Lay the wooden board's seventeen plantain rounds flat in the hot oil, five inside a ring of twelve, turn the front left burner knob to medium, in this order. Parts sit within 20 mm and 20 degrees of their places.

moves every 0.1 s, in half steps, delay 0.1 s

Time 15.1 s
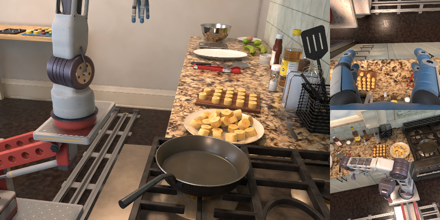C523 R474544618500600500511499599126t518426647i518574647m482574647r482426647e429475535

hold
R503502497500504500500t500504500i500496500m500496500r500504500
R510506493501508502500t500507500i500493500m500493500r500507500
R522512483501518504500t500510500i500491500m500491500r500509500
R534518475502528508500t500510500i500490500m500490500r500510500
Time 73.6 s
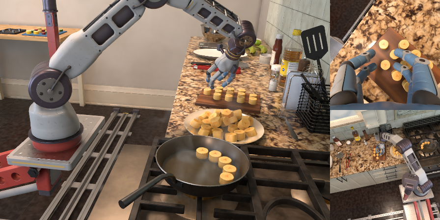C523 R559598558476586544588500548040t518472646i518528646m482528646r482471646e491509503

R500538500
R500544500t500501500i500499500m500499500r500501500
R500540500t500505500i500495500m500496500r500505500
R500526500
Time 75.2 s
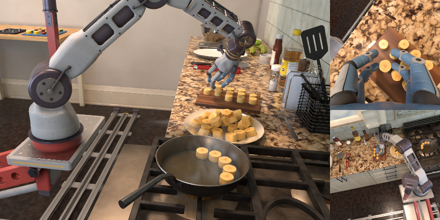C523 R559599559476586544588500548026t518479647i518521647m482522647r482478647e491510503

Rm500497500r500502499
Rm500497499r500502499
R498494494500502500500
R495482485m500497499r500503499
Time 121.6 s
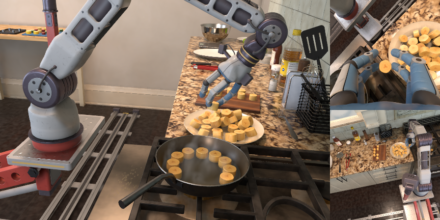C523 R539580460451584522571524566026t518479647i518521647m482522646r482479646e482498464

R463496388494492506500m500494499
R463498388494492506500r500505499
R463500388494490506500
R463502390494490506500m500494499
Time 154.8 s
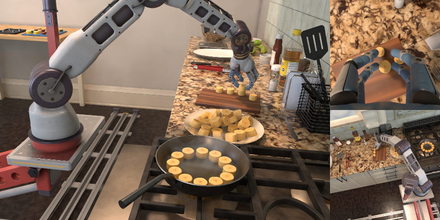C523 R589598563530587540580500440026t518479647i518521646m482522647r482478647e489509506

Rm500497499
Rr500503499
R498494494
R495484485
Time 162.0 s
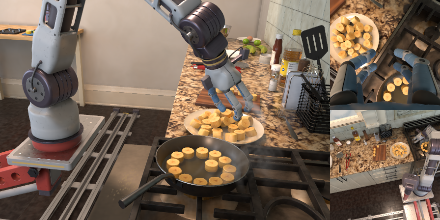C523 R554577445544587524549500413040t518472647i518528647m482528647r482472646e450481464

R546508607502490499500
R546508607502490499500
R547508609500490500500
R547510609500490500500
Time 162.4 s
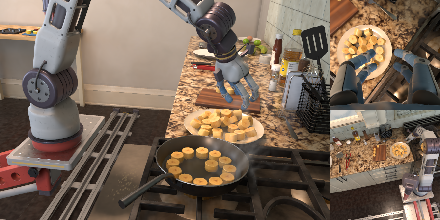C523 R563579467542587527555500416040t518472647i518528647m482528647r482472646e456482470

R548512606502490499500
R546512607502490499500
R546514607502490499500
R546514607499490498500
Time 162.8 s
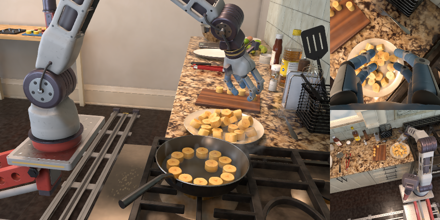C523 R571581486539587530560500420040t518472647i518528647m482528647r482472646e462485474

R548516606499490498500
R547514609501490497500
R547514609502490499500
R547514609502490499500
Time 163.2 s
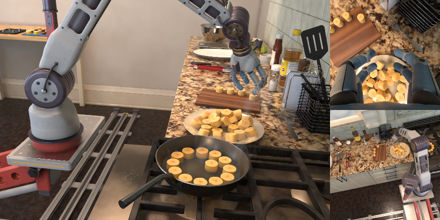C523 R582584511538587533566500425040t518472647i518528647m482528647r482472646e474492484

R546516607500490500500
R546516607500490500500
R546518607502490499500
R546524605502492499500
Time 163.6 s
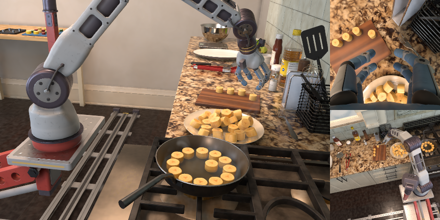C523 R591587533535587535571500430040t518472647i518528647m482528647r482472646e484501494

R545532601501492497500
R540540592499494498500
R535542577
R523534554
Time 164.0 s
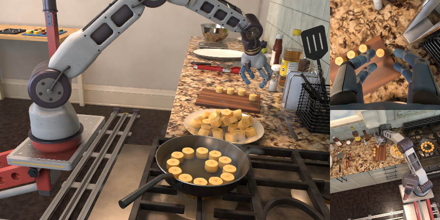C523 R599594553533587537574500433040t518472647i518528647m482528647r482472646e494513504

R514524531502500499500
R506510513
hold
hold
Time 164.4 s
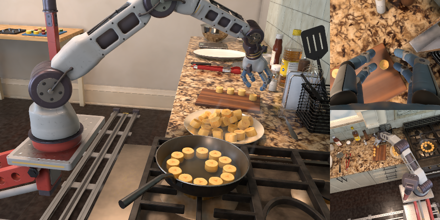C523 R602598559533587537575500433040t518472647i518528647m482528647r482472646e496516506

hold
R498510501
R498522501
R499538503
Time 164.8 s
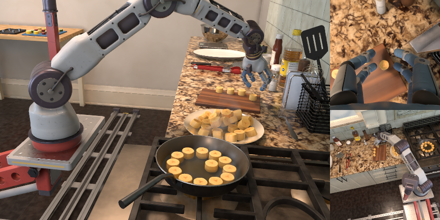C523 R602599559533587537575500433040t518472647i518528647m482528647r482472646e496517506

R496546501t500502500i500498500m500498500r500501500
R496540501t500506500i500495500m500495500r500504500
R498526501
Rt500505500i500495500m500495500r500504500
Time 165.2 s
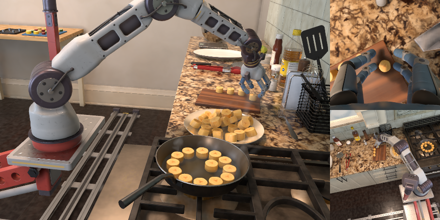C523 R601607559533587537575500433034t518475647i518525647m482525647r482474646e498519507

Rt500501500i500499500m500499500r500501500
Rt500505499i500494499m500494499r500506499
R500498500t500501500i500499500m500499500r500501500
R500482500t500501500i500499500m500499500
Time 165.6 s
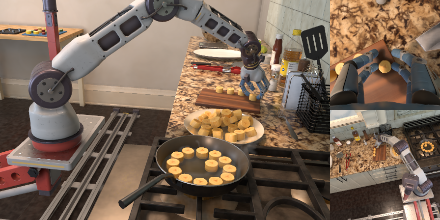C523 R601608559533587537575500433027t518479647i518522646m482522646r482477646e498519507

R500464500t500499500r500502500
R500452500t500499500r500503500
R500456500m500499500
R500470500r500503500
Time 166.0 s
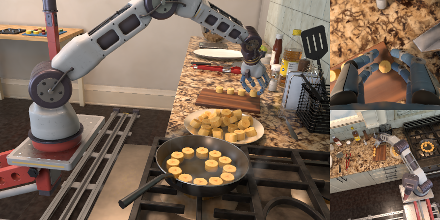C523 R601601559533587537575500433025t518479647i518521646m482522647r482478647e496516506

Rm500498500
hold
hold
R496488489m500497499r500503500
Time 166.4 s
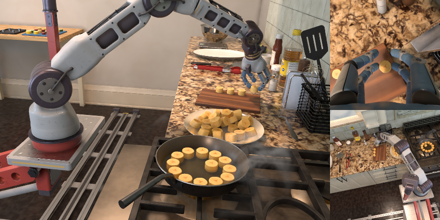C523 R601598559533587537575500433025t518479647i518521646m482522647r482478647e496516506

R490474474500498500500
R476458445499496498500
R465452423499494498500m500497499r500503499
R455454403497492499500
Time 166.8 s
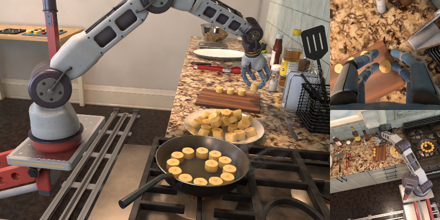C523 R599594554533587538575500434025t518479647i518521646m482522647r482478647e493511503

R452466396497490499500m500496499
R451478392497488497500
R451484390497486497500
R449488390495486497500r500504498
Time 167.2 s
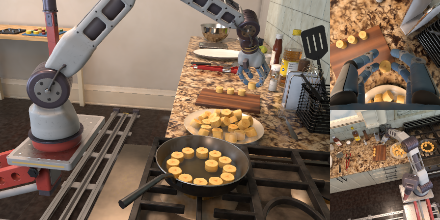C523 R589586531533586539580496440025t518479647i518521646m482522647r482478647e481497489

R448488388497486497500
R449488390497486497500m500496499
R449490390497486497500
R449490392497488497500
